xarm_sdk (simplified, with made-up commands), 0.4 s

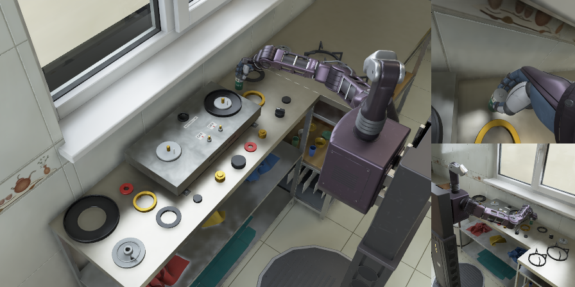R 657 -326 70, 24 29 -93, 76 -65 0, 26, tips 12 19 104, 20 57 105, 5 58 105, -8 36 47, -18 35 42. Base. Camera -133 854 1232, 41 -53 -74, -79 -61 0
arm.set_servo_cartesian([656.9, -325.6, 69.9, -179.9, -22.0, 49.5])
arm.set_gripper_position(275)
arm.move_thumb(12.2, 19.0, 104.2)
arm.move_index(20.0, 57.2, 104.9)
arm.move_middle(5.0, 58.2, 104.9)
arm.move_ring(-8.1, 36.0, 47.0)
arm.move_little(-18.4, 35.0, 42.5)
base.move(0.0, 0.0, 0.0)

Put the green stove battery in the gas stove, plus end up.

arm.set_servo_cartesian([662.0, -255.0, 150.0, -179.9, -22.2, 47.1])
arm.set_gripper_position(121)
arm.move_thumb(13.4, 36.7, 99.3)
arm.move_index(19.0, 50.5, 103.2)
arm.move_middle(4.7, 49.5, 101.8)
arm.move_ring(-8.2, 36.2, 46.8)
arm.move_little(-18.0, 34.6, 42.8)
base.move(0.1, 0.0, 0.0)
